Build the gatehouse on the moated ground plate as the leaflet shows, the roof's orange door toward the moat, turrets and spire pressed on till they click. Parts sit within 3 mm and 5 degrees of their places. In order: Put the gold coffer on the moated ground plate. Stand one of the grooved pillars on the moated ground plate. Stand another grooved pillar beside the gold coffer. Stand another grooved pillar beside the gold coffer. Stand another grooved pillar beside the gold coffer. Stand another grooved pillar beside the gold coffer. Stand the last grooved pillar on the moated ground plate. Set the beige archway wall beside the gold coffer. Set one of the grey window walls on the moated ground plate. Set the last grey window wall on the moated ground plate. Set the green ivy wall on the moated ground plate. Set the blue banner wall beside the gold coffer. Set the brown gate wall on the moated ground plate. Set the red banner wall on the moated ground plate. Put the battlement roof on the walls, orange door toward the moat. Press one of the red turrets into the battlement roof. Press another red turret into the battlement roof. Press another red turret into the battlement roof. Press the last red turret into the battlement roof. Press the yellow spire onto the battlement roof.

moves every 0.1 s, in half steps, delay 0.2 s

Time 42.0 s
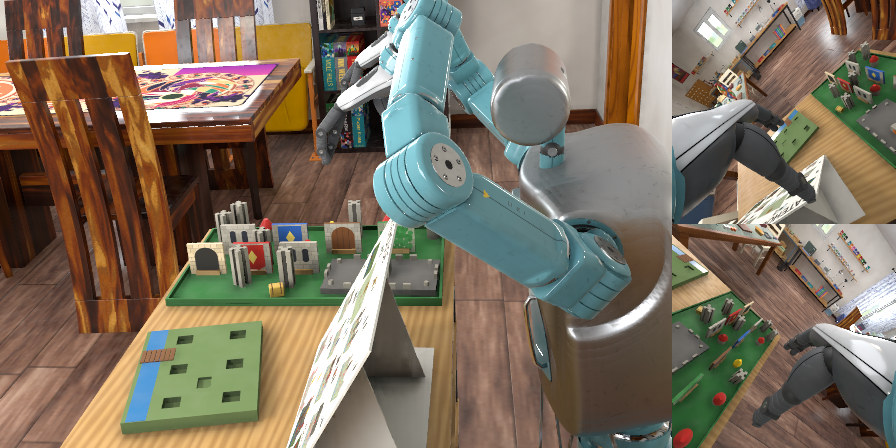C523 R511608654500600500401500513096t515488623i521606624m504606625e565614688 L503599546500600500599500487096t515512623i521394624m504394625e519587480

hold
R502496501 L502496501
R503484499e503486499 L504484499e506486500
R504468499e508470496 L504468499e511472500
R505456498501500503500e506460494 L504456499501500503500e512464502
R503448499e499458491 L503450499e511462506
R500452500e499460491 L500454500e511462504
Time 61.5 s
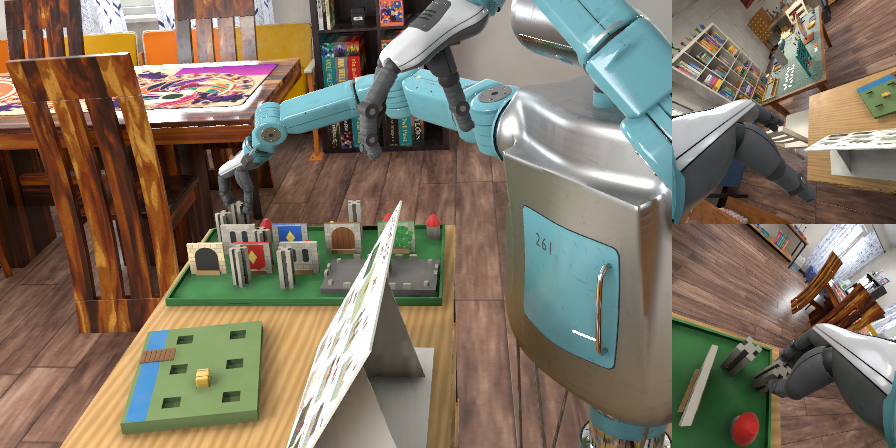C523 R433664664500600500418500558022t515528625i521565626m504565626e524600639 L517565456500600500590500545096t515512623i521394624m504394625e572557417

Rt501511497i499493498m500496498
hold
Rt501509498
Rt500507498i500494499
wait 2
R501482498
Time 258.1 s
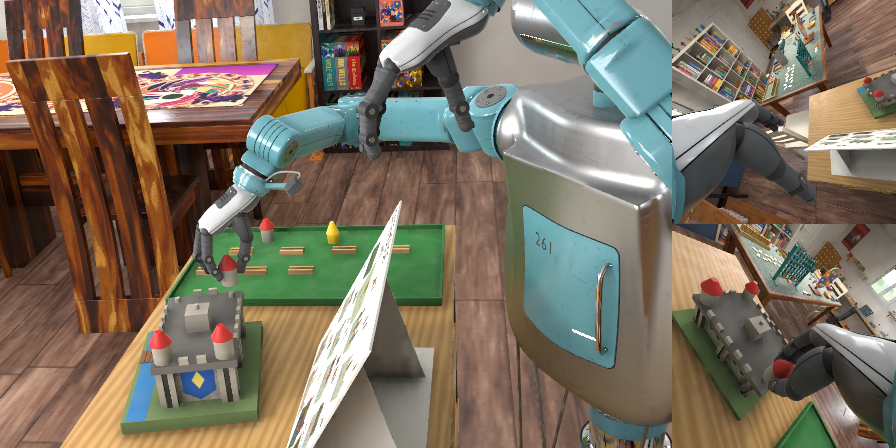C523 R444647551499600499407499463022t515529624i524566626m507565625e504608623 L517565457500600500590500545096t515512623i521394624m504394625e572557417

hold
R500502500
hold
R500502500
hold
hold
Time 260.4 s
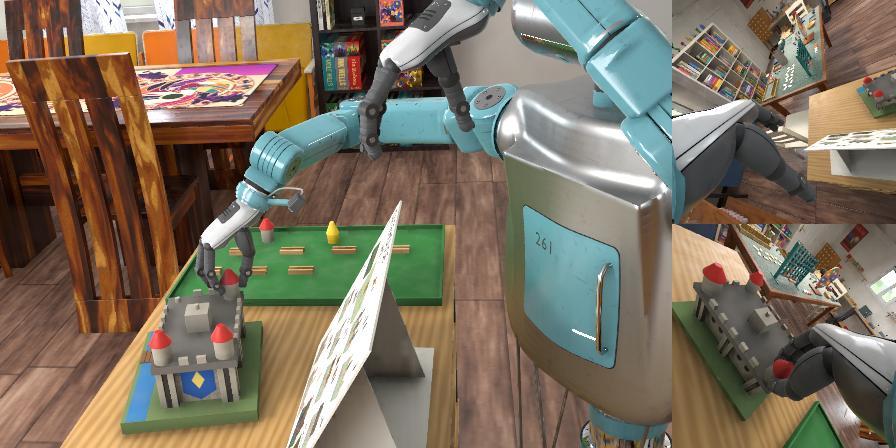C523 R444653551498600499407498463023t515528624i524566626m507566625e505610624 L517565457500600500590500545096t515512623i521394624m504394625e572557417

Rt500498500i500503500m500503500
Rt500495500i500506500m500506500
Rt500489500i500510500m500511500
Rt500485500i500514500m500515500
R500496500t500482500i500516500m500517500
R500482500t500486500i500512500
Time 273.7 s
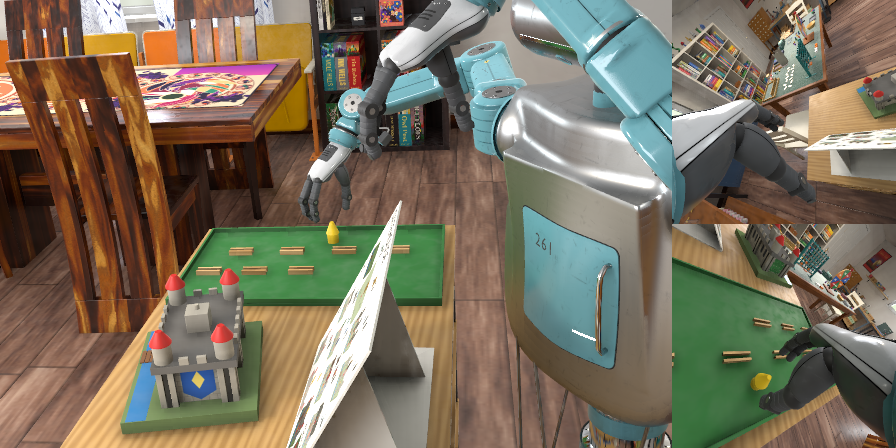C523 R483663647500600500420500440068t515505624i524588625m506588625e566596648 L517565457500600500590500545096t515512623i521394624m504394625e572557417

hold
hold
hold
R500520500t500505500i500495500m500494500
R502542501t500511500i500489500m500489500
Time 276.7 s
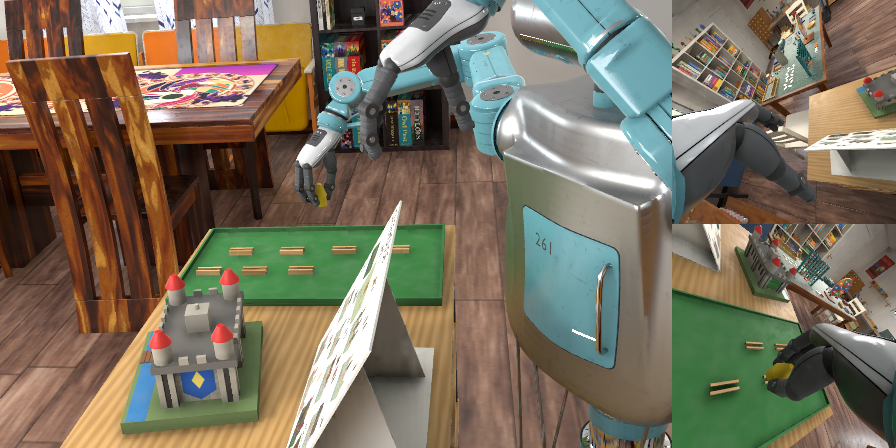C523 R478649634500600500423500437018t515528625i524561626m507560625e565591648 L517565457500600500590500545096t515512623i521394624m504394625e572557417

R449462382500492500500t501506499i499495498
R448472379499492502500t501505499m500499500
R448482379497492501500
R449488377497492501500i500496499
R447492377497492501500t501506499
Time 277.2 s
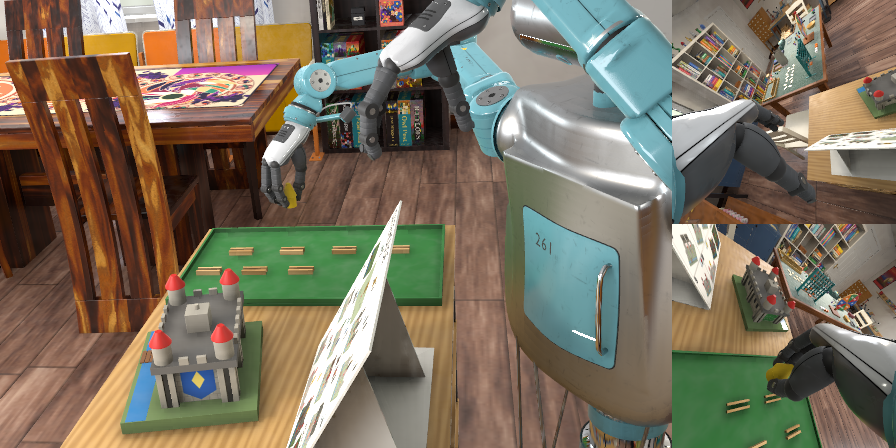C523 R465638603500600500427500431018t515527624i524561625m507560625e549586647 L517565457500600500590500545096t515512623i521394624m504394625e572557417

R447496377498492499500t501507499
R446498378500492500500i499495499m500498499
R449500377499492502500
R449500377497492501500t501505499
R447500377499494502500t501506498e404540412
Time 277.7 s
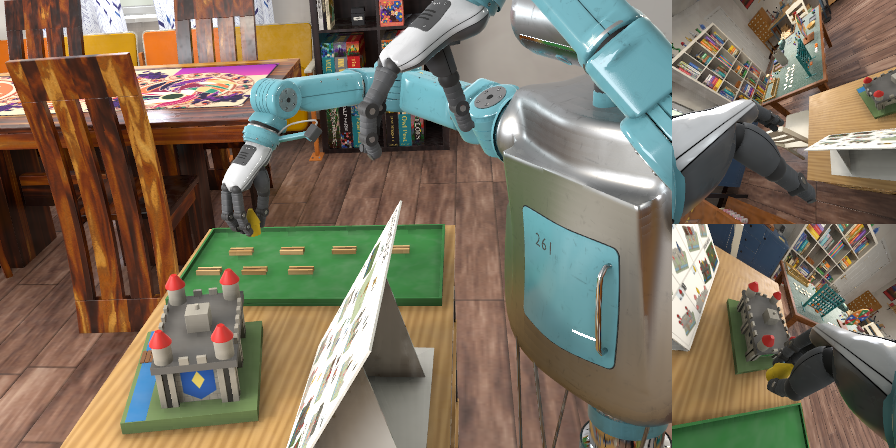C523 R451637569501600499433500426018t516528625i525561626m507560625e521597638 L517565457500600500590500545096t515512623i521394624m504394625e572557417

R449500377499494502500t501507498
R451500384499494502500t501508498
R457504397499494502500
R468516423
R480524450
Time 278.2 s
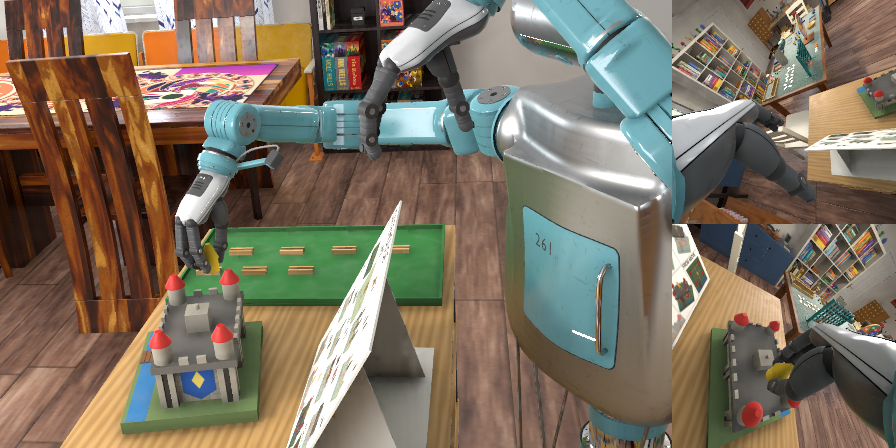C523 R437637537501600498437500422017t516528624i524560626m507560625e496608613 L517565457500600500590500545096t515512623i521394624m504394625e572557417

R489526477
R496520494t501505499m500499499
R500514500
R499508502
R499504502
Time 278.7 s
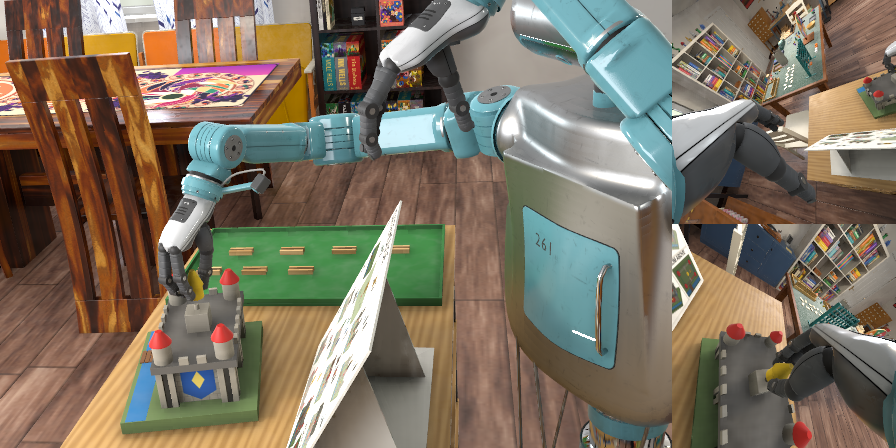C523 R433642528500600498438499421018t516528624i524560626m507560625e491611602 L517565457500600500590500545096t515512623i521394624m504394625e572557417

R500504500
hold
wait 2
R500502500
R497506501499500497500
R497510501
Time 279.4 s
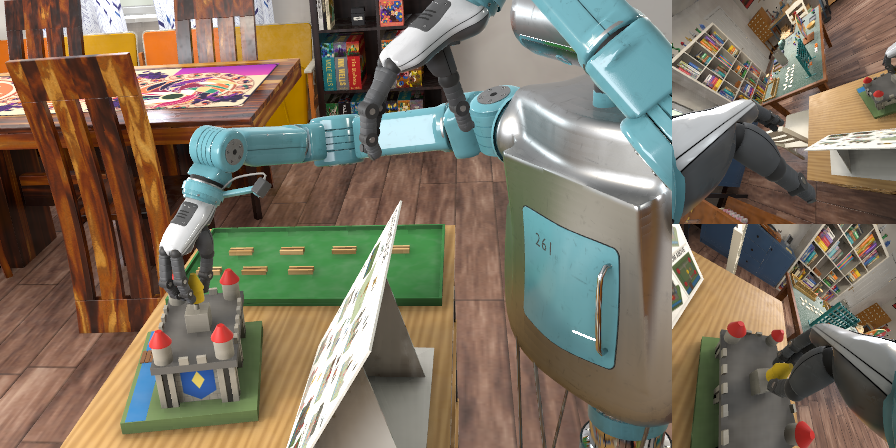C523 R433643528500600498438499421018t516528624i524560626m507560625e491612603 L517565457500600500590500545096t515512623i521394624m504394625e572557417

R498510499498500499500
R498510499
R499510502
R499512502
R500512500
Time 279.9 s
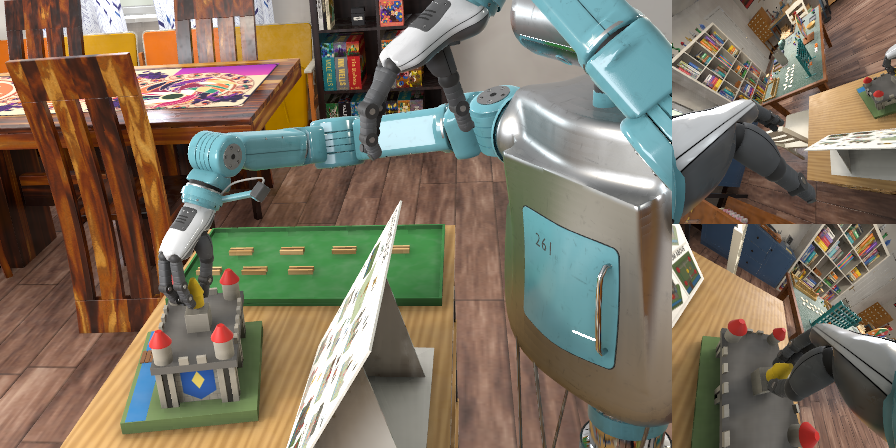C523 R433646528501600497438498421018t516528624i524560626m507560625e491613602 L517565457500600500590500545096t515512623i521394624m504394625e572557417

R500510500
hold
Rt501506499
Rt501507499i499495498
hold
Rt501504499i499497499m500499500
R500504500t500499500i500500501m500499500
Ri500501500m500501500
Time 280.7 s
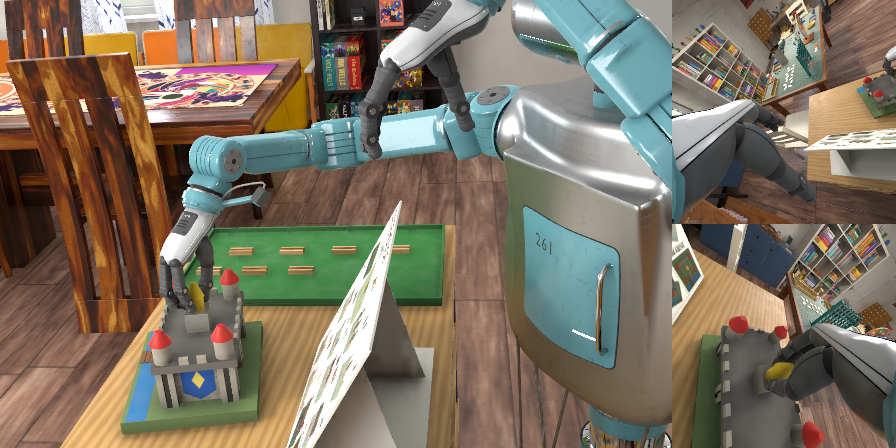C523 R433647528501600497438498421018t516528624i524561626m507560625e492613603 L517565457500600500590500545096t515512623i521394624m504394625e572557417

Rt500498500i500502500m500502500
Rt500498500i500502500m500503500
Rt500497500i500503500m500503500
Rt500492500i500511500m500510500
Rt500487500i500515499m500515500
Rt500488500i499514499m500515500
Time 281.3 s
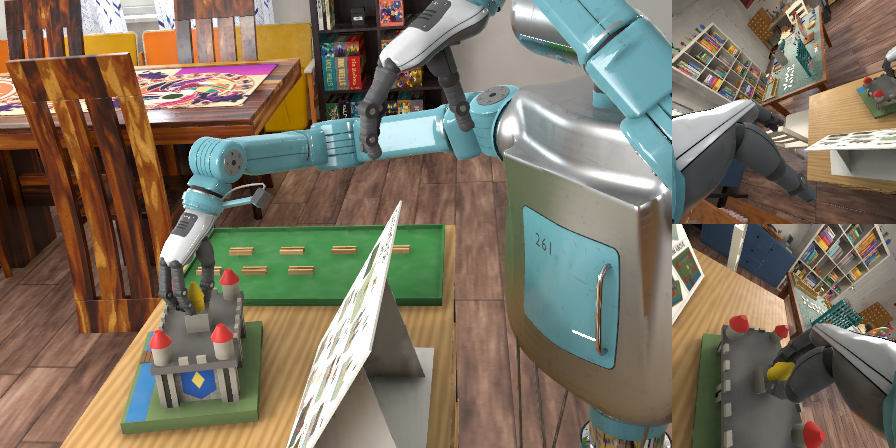C523 R433648528501600497438499421025t515524624i524564626m507563625e492614603 L517565457500600500590500545096t515512623i521394624m504394625e572557417

Rt500493500
R500490500t500499500
R500470500
R502442501
R505412504e491460495
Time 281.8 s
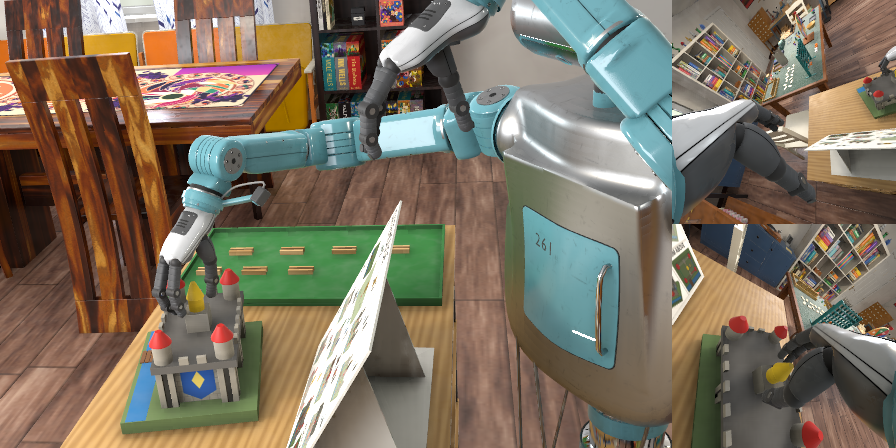C523 R433646528501600497438498421053t515512625i524580625m507580625e491613603 L517565457500600500590500545096t515512623i521394624m504394625e572557417

R517400517e497454508
R538406537
R551434548
R551464548
R541486538
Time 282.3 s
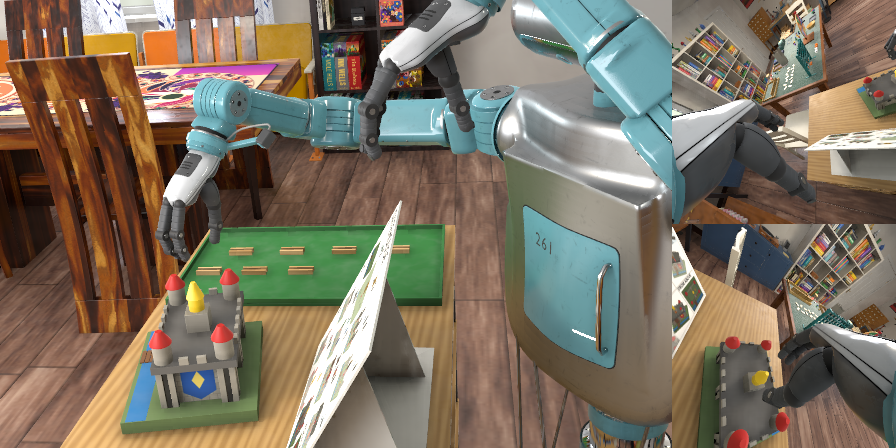C523 R438624533501600497438498422052t515513625i524580625m507580625e491605605 L517565456500600500590500545096t515512623i521394624m504394625e572557417

R527496525
R514500514
R505500504
hold
hold
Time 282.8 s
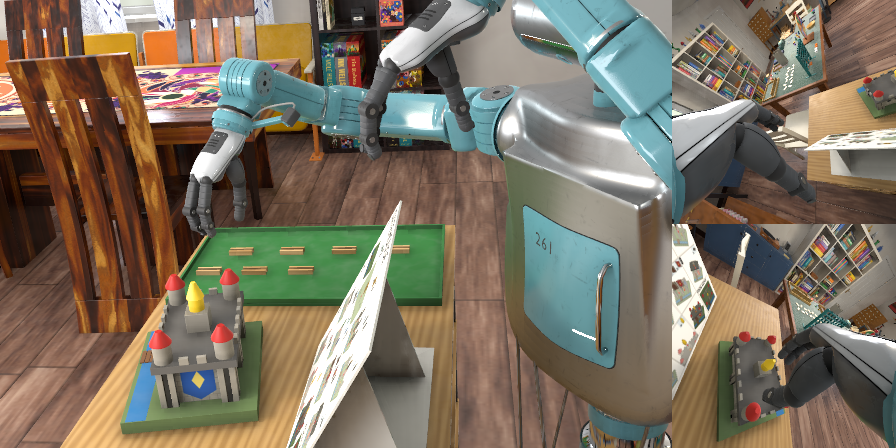C523 R446621541501600497438498422052t515513625i524580625m507580625e497603615 L517565457500600500590500545096t515512623i521394624m504394625e572557417

hold
hold
hold
hold
hold
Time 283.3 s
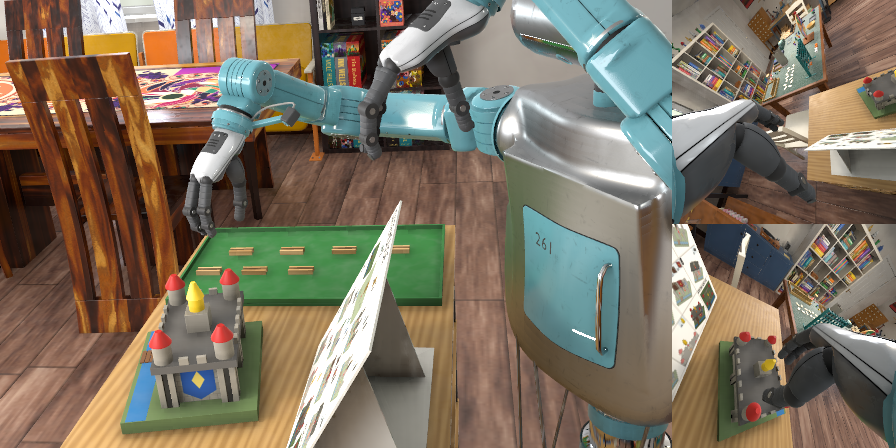C523 R446621540501600497438498421052t515513625i524580625m507580625e497603615 L517565457500600500590500545096t515512623i521394624m504394625e572557417

hold
hold
hold
hold
hold
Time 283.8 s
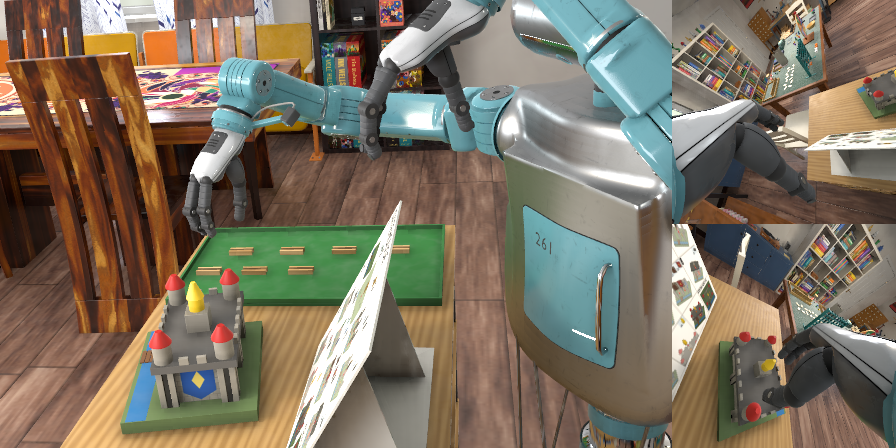C523 R446621540501600497438498421052t515513625i524580625m507580625e497603615 L517565457500600500590500545096t515512623i521394624m504394625e572557417

done
